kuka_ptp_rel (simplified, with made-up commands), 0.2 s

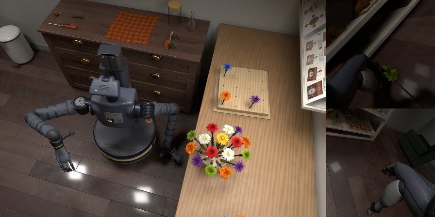R joints 91 70 -66 128 -93 77 -150, 442 -221 590, 0 -1 -100, 87 49 0, 96, tips 15 -12 123, 21 106 124, 4 106 125, -13 107 122, -28 104 102. L joints -41 33 -11 88 137 44 -59, 185 460 26, 11 8 -99, -54 -83 -13, 5, tips 15 -36 124, 24 -56 126, 6 -56 125, -10 -40 60, -21 -39 55. Torso joints 170. Base. Camera 932 438 2076, -53 -6 -84, -10 100 -1

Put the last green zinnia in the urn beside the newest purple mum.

L: PTP_REL {A1 -1.46, A2 0.79, A3 0.45, A4 2.77, A5 1.23, A6 1.29, A7 -0.97}
L: GRIP(0.0)
L: SET_ring({ring_x 0.0, ring_y -0.4, ring_z -1.2})
L: SET_little({little_x -0.2, little_y -0.5, little_z -1.0})
